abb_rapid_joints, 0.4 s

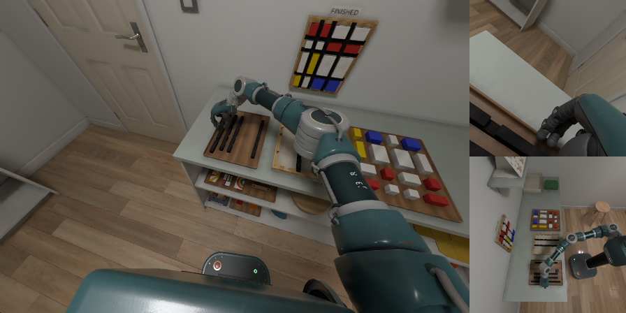R joints 81 1 -93 41 115 -55 -52, 658 136 43, 0 -1 -100, 17 99 -1, 19, tips 15 30 124, 24 64 126, 6 63 125, -10 40 66, -21 39 60. Torso joints 644. Base. Camera 127 8 555, 58 7 -81, 12 -99 0
MoveAbsJ [81.3,1.3,-93.2,40.5,114.7,-55.3,-51.6], vmax, fine, tool0;
g_MoveTo 18.9;
Set_thumb [14.6,29.8,124.1];
Set_index [23.9,64.0,125.8];
Set_middle [6.5,63.4,125.1];
Set_ring [-9.9,40.3,65.7];
Set_little [-21.2,39.4,59.5];
Set_torso [643.7];
Set_base [0.0,0.0,0.0];

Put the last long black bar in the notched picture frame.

MoveAbsJ [79.1,1.5,-93.1,40.5,113.4,-53.3,-52.2], vmax, fine, tool0;
g_MoveTo 18.4;
Set_thumb [14.7,30.1,124.1];
Set_index [23.9,64.1,125.8];
Set_middle [6.4,63.4,125.1];
Set_ring [-9.9,40.4,65.9];
Set_little [-20.9,39.5,59.6];
Set_base [0.0,-0.1,0.0];
